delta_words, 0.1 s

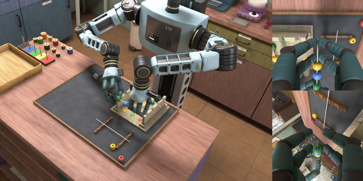R -32 818 848, 13 56 -82, 43 71 56, 17, tips 19 -17 131, 19 17 131, -19 17 131, -19 -17 131. L 79 807 768, 4 100 -3, -61 0 -79, 0, tips 19 8 131, 19 -8 131, -19 -8 130, -19 8 131. Base. Camera 949, 5 67 74, 100 -8 0

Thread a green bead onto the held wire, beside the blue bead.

R right 0 tipaway 0 open 3t500497500i500503500m500494498r500504498 L right 0t500498499i500504498m500505498r500495498
